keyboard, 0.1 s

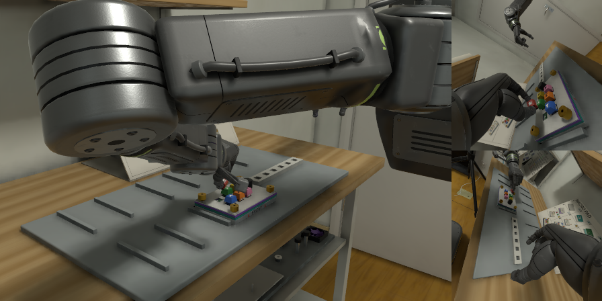R 255 206 993, 0 100 0, -95 0 -30, 40, tips 12 3 104, 12 75 105, 5 37 62, -8 34 55, -18 32 50. L 2 284 729, -5 85 52, -42 45 -79, 4, tips 13 -28 104, 13 -51 105, 6 -38 53, -8 -34 48, -18 -34 44. Base. Camera 361, 1 30 95, 100 -3 0

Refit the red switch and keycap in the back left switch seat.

L> d10 w20 k5 e2 l1 x4
